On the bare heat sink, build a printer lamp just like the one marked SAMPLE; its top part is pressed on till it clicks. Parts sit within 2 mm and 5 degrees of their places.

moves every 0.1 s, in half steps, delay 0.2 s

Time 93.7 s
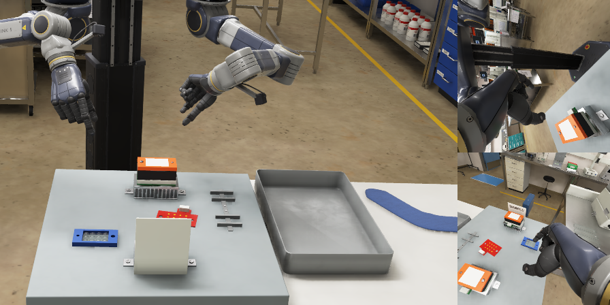C525 R438649592542590505510500401039t515510624i515584625m506543574r490540566l479539559e342625642 L489658640440580492513500401043t515493624i515414625m506457574r490460566l478461559e551632683

hold
hold
hold
hold
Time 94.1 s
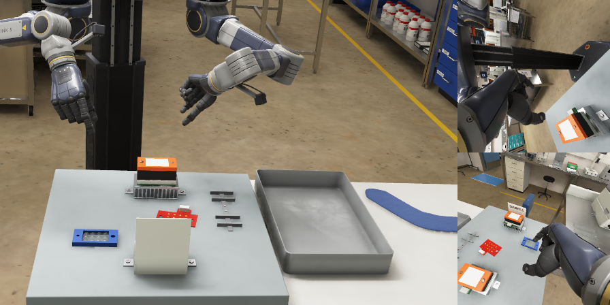C525 R438649592542590505510500401039t515510624i515584625m506543574r490540566l479539559e342625642 L489658640440580492513500401043t515493624i515414625m506457574r490460566l478461559e551632683

done
